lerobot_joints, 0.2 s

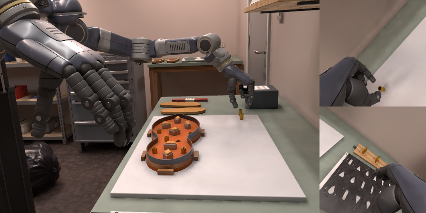R joints 85 69 -48 103 71 -97 2, 418 -442 215, 0 0 -100, 100 0 0, 96, tips 15 -12 123, 21 106 124, 4 106 125, -13 107 122, -28 104 102. L joints 46 75 -80 68 67 -57 10, 650 269 65, 0 0 -100, -98 21 0, 11, tips 15 -29 124, 15 -66 125, 6 -44 74, -10 -40 66, -21 -39 59. Torso joints 573. Base. Camera 593 -780 331, -20 95 -24, 98 20 -6
{"right_j1.pos": 85.0, "right_j2.pos": 68.9, "right_j3.pos": -47.9, "right_j4.pos": 102.5, "right_j5.pos": 71.3, "right_j6.pos": -96.5, "right_j7.pos": 1.8, "right_grip.pos": 100, "right_thumb_x.pos": 14.9, "right_thumb_y.pos": -12.0, "right_thumb_z.pos": 123.1, "right_index_x.pos": 21.1, "right_index_y.pos": 105.6, "right_index_z.pos": 124.2, "right_middle_x.pos": 3.9, "right_middle_y.pos": 106.3, "right_middle_z.pos": 125.3, "right_ring_x.pos": -12.5, "right_ring_y.pos": 106.7, "right_ring_z.pos": 121.6, "right_little_x.pos": -28.1, "right_little_y.pos": 104.3, "right_little_z.pos": 102.2, "left_j1.pos": 46.0, "left_j2.pos": 74.7, "left_j3.pos": -80.1, "left_j4.pos": 68.2, "left_j5.pos": 66.6, "left_j6.pos": -56.6, "left_j7.pos": 9.5, "left_grip.pos": 12, "left_thumb_x.pos": 14.9, "left_thumb_y.pos": -28.6, "left_thumb_z.pos": 124.1, "left_index_x.pos": 15.1, "left_index_y.pos": -65.9, "left_index_z.pos": 125.3, "left_middle_x.pos": 6.4, "left_middle_y.pos": -43.9, "left_middle_z.pos": 74.0, "left_ring_x.pos": -9.7, "left_ring_y.pos": -40.4, "left_ring_z.pos": 65.7, "left_little_x.pos": -21.4, "left_little_y.pos": -39.5, "left_little_z.pos": 59.4, "t1.pos": 572.5, "forward.pos": 0.0, "left.pos": 0.0, "turn_left.pos": 0.0}

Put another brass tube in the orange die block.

{"right_j1.pos": 85.0, "right_j2.pos": 68.9, "right_j3.pos": -47.9, "right_j4.pos": 102.5, "right_j5.pos": 71.3, "right_j6.pos": -96.5, "right_j7.pos": 1.8, "right_grip.pos": 100, "right_thumb_x.pos": 14.9, "right_thumb_y.pos": -12.0, "right_thumb_z.pos": 123.1, "right_index_x.pos": 21.1, "right_index_y.pos": 105.6, "right_index_z.pos": 124.3, "right_middle_x.pos": 3.9, "right_middle_y.pos": 106.3, "right_middle_z.pos": 125.3, "right_ring_x.pos": -12.6, "right_ring_y.pos": 106.7, "right_ring_z.pos": 121.6, "right_little_x.pos": -28.2, "right_little_y.pos": 104.3, "right_little_z.pos": 102.2, "left_j1.pos": 45.8, "left_j2.pos": 73.9, "left_j3.pos": -80.5, "left_j4.pos": 67.7, "left_j5.pos": 65.7, "left_j6.pos": -55.7, "left_j7.pos": 9.5, "left_grip.pos": 12, "left_thumb_x.pos": 15.1, "left_thumb_y.pos": -28.6, "left_thumb_z.pos": 124.1, "left_index_x.pos": 15.0, "left_index_y.pos": -65.5, "left_index_z.pos": 125.3, "left_middle_x.pos": 6.4, "left_middle_y.pos": -43.1, "left_middle_z.pos": 73.9, "left_ring_x.pos": -9.7, "left_ring_y.pos": -40.4, "left_ring_z.pos": 65.8, "left_little_x.pos": -21.7, "left_little_y.pos": -39.6, "left_little_z.pos": 58.9, "t1.pos": 572.5, "forward.pos": 0.0, "left.pos": 0.0, "turn_left.pos": 0.0}
